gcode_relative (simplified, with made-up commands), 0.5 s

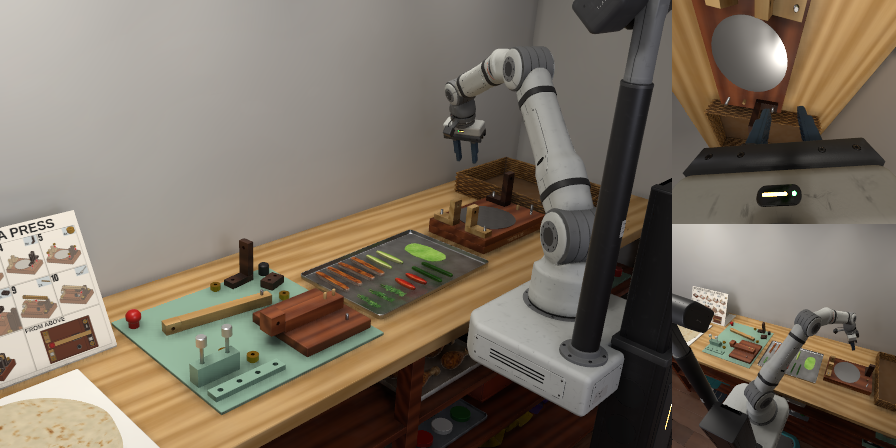R 621 -380 212, 4 -34 -94, 96 27 -6, 38. Base. Camera -616 1355 890, 66 -64 -40, -69 -73 4

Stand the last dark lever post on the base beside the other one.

G91 G1 X25.5 Y137.2 Z-7.1 A9.0 B3.0 C16.5 S37.6
